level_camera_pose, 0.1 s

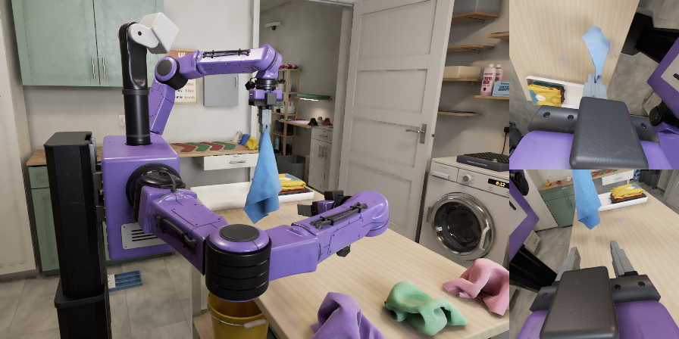R 159 314 856, -39 28 88, 92 0 40, 58. L 35 145 1111, 0 100 0, -91 0 -41, 2. Base. Camera 1357, 1 24 97, 100 -2 0
R540579464461528588592500540058 L509536528500600500409500459002 B500500500

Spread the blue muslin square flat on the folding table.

L509536528500600500409500459000
